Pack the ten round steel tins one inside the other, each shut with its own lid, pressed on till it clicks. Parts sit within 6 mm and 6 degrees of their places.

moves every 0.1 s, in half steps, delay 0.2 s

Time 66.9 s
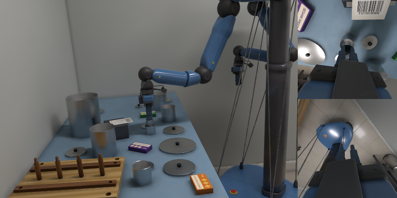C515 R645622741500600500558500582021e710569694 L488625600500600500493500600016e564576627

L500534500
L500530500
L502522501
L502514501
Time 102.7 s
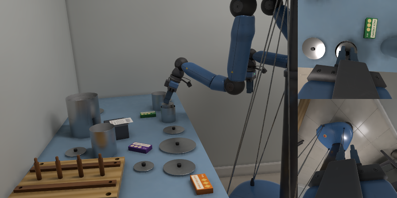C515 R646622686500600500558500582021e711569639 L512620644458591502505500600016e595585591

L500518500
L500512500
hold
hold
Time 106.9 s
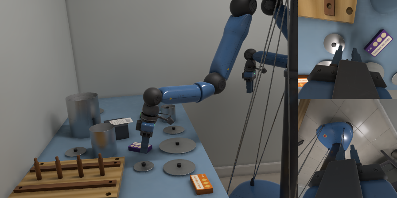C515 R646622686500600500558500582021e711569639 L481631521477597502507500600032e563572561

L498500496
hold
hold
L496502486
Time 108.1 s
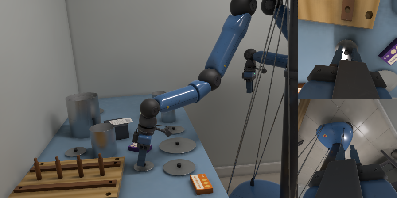C515 R646622686500600500558500582021e711569639 L478639512477597502507500600032e557567555

hold
L500500500
L500500500501500498468
hold
hold
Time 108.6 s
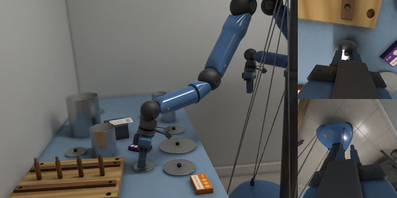C515 R646622686500600500558500582021e711569639 L478640512478597502507500600032e557567554

hold
hold
hold
hold
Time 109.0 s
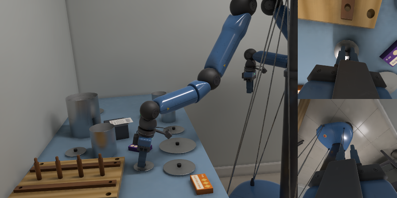C515 R646622686500600500558500582021e711569639 L478640512478597502507499600016e557567554

hold
L500488500
L502474501
L505468515499502502500
L513470534500504500500
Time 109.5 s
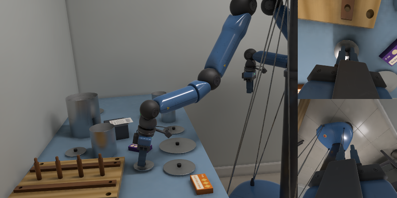C515 R646622686500600500558500582021e711569639 L478638512478597502507500600016e557567555

L519468558500508500500
L523466580500510500500
L529466590500512500500
L529466593500512500500
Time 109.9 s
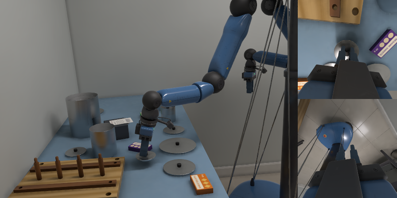C515 R646622686500600500558500582021e711569640 L482631524477597503512500599016e565574563

L529468596501512498500
L530470597501514498500
L530470594501514498500
L529472596503514500500
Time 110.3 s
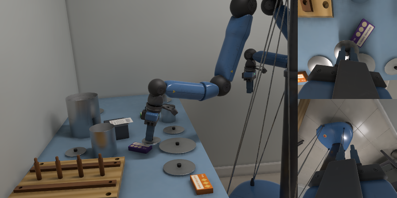C515 R646622686500600500558500582021e711569640 L490623547478597504523501597016e575580573

L529472596502516501500
L530474597500516500500
L530476597501516498500
L528480597501516498500
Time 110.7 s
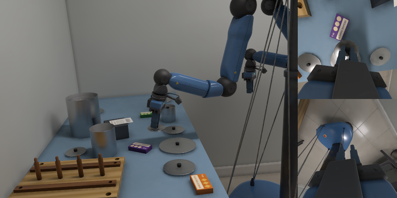C515 R646622686500600500558500582021e711569640 L496617566478597507533501595016e583583580

L526484599501514498500
L525486600502512501500
L522490600502512501500
L521492602501512498500
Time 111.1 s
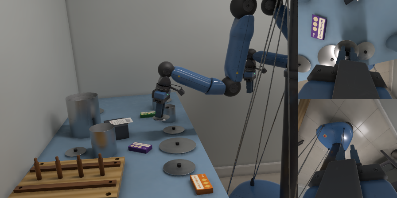C515 R646622686500600500558500582021e711569640 L503613590479597509543501590016e589584584

L521496602501510498500
L518498602502508501500
L518500602502508501500
L518502602501508498500
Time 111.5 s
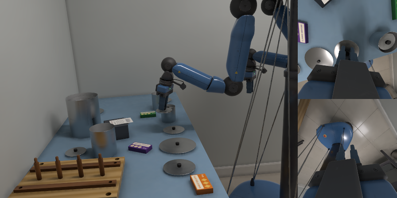C515 R646622686500600500558500582021e711569640 L507612612480597511550501587016e591584587

L515502600501506498500
L515504594503506500500
L512504573
L508504549500504500500
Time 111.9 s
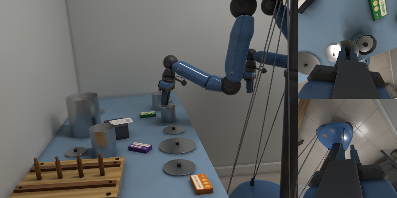C515 R646622686500600500558500582021e711569640 L511613631481598512553500585016e589584591

L503502524
hold
L500498500
hold
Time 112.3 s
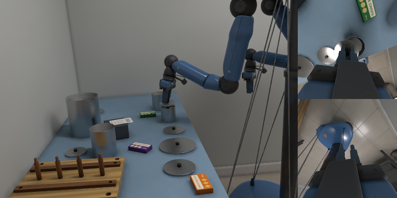C515 R646622686500600500557500582021e711569639 L512613638481598512555500584016e588583593

L500500503
L502500513
L503498524
L505500528
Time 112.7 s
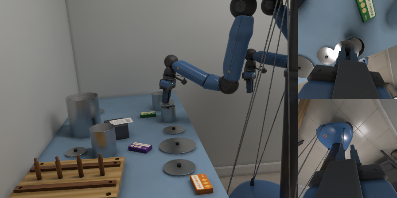C515 R646622686500600500558500582021e711569639 L512613640481598512555500584016e588583593

L505502528
L504506520
L502512510
L500516503
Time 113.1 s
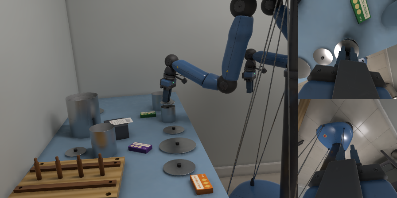C515 R646622686500600500558500582021e711569639 L513614645481598512555500584016e586583595

L500516500
L500514500
L500514500
L500512500
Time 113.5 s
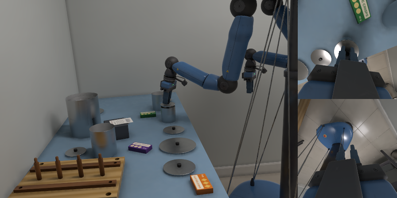C515 R646622686500600500558500582021e711569639 L513618645481598512555500584016e587583595

L500512500
L500514500
L500516500
L501526498
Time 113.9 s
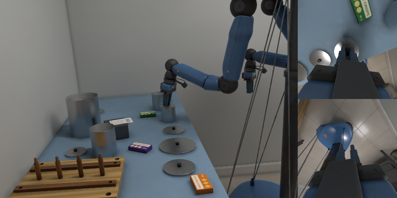C515 R646622686500600500557500582021e711569639 L513620645481597512555500584016e588583595

L501534498
L500536500
hold
L501536498500500497500
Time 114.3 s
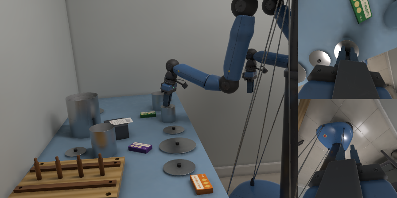C515 R646622686499600500557500582021e711569639 L513620645480597513555500584016e588583594

hold
L500532500
L500518500
L500500500
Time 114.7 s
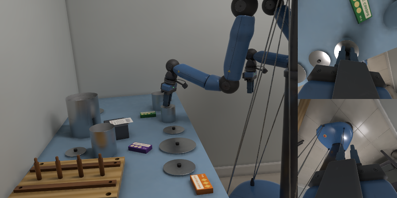C515 R646622686499600500558500582021e711569639 L513620645480597513555500584016e588583594

L499474504
L500444513
L496428536
L493428557500502500500
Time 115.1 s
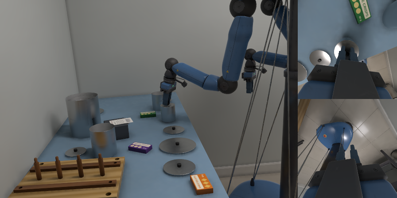C515 R645622686500600500558500582021e711569640 L512615647482598512555500584016e586583596

L490436573
L488442579
L487444581500502500500
L485442579
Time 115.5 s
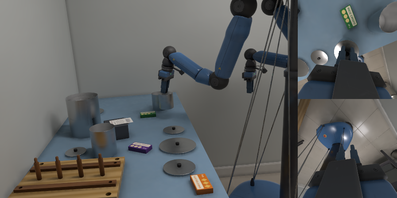C515 R646622686500600500558500582021e711569639 L511601661482598512555500583016e576578607

L487446581502502501500
L487452583
L486462588
L483472591500502500500
